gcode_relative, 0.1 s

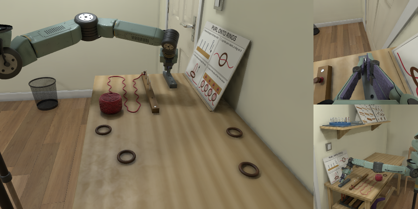R 948 -28 54, 41 52 -75, 79 -61 0, 5. Base. Camera 221 -908 462, 53 70 -49, 81 -59 4

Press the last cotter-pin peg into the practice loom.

G91 G1 X-1.7 Y-1.5 Z12.0 A0.0 B0.0 C0.0 S0.0
